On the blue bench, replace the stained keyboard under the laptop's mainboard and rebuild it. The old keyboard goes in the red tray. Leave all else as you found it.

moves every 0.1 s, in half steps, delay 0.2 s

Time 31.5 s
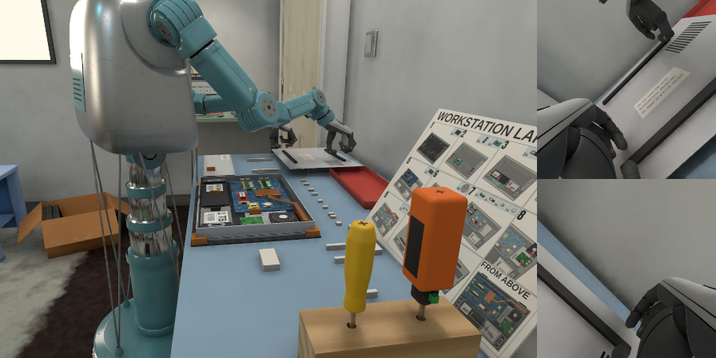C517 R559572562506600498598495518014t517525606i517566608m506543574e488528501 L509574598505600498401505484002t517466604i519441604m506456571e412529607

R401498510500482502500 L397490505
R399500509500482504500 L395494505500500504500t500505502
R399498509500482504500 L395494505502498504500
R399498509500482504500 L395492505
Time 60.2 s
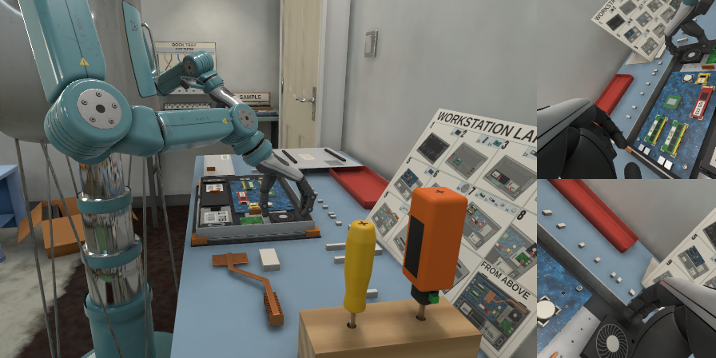C517 R505574433500600500599500515068t515505624i521588625m504589625e432515375 L470545508500600500404500527011t518472606i517435607m506456574e392512561

hold
Rt500503500i500497500m500497500
Rt500505500i500495500m500495500
Ri500495500
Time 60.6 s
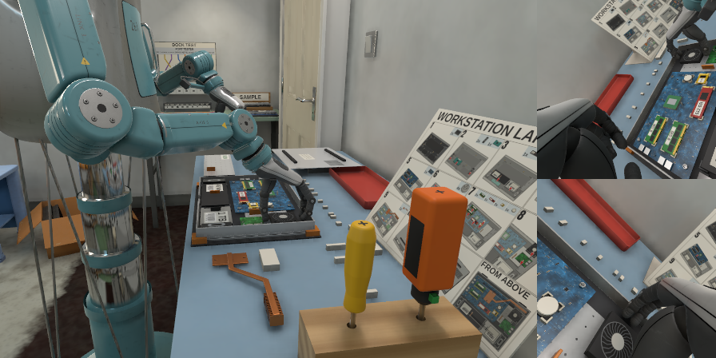C517 R505575433501600500599499515068t515505624i521588625m504588625e432515375 L470545508500600500404500527011t518472606i517435607m506456574e392512561

Rt500504500i500495500m500495500
Rt500504500i500495500m500495500
Rt500504500i500495500m500495500
Rt500501500i500499500m500501500
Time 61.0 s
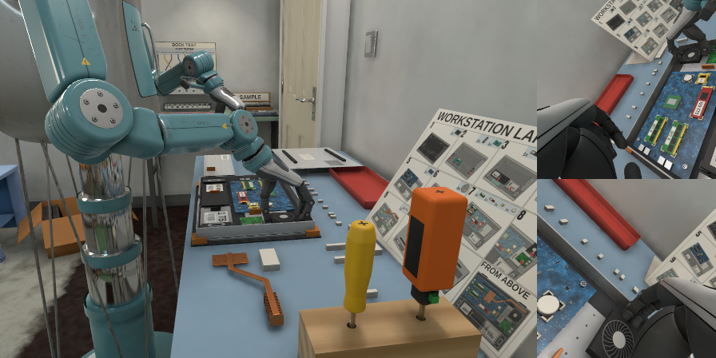C517 R505576433500600500599500515057t515510624i521582625m504582625e432515375 L470545508500600500404500527011t518472606i517435607m506456574e392512561

Rt500507500i500497500m500499500
Rt500513499i500493499m500497499
Rt501517498i500490499m500495499
Rt501515498
Rt501516498i500489499m500493499
hold
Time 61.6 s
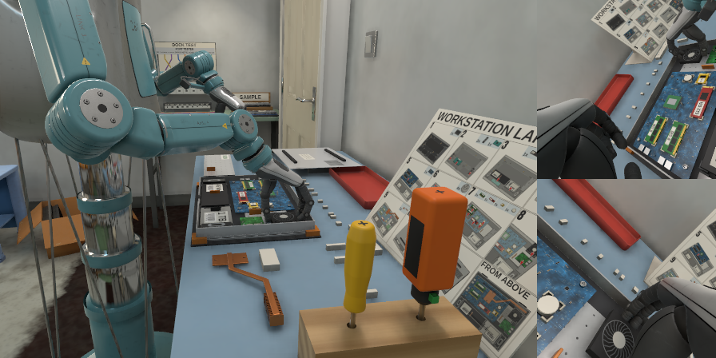C517 R505576433500600500599500515053t515512624i521580625m504581625e433515375 L470545508500600500404500527011t518472606i517435607m506456574e392512561

hold
R500494500
R500486500
R500480500
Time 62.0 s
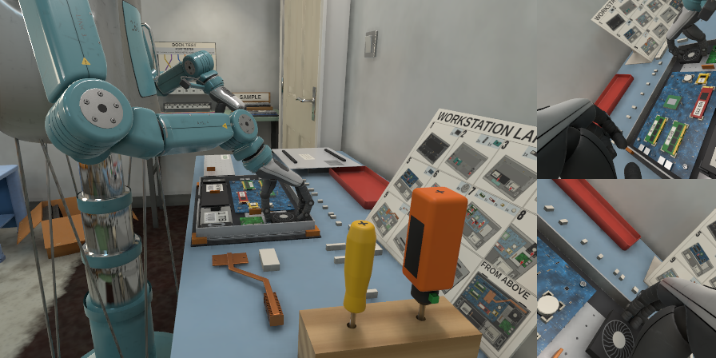C517 R505576433500600500599500515053t515512624i521580625m504580625e433515375 L470545508500600500404500527011t518472606i517435607m506456574e392512561

R500474500
R500472498
R500470500
R500478500
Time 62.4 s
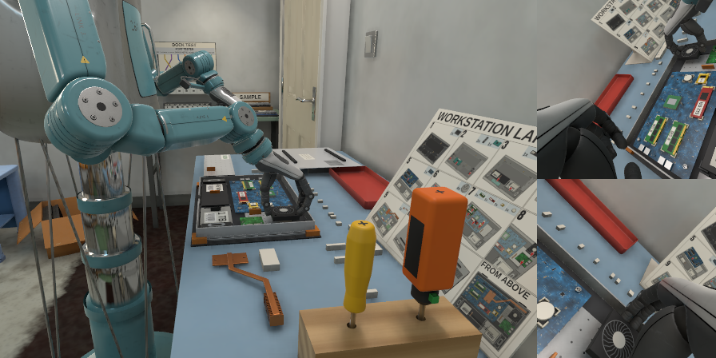C517 R505572433500600500599500515053t515512624i521580625m504580625e433515374 L470545508500600500404500527011t518472606i517435607m506456574e392512561

R500488500
hold
R500498500
hold
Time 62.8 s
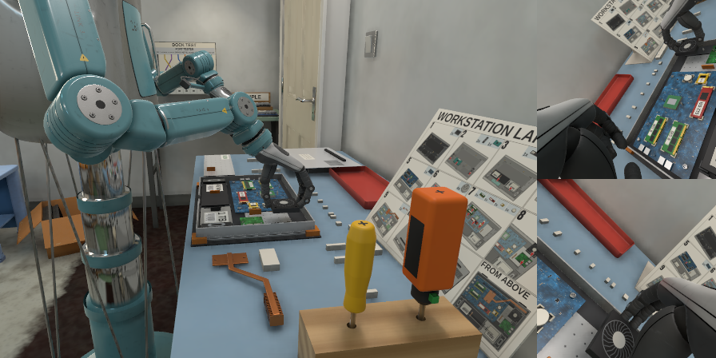C517 R505567433500600500599500515053t515512624i521580625m504580625e433514373 L470545508500600500404500527011t518472606i517435607m506456574e392512561

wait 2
R503500482
R509500460
R512500435
R515502419
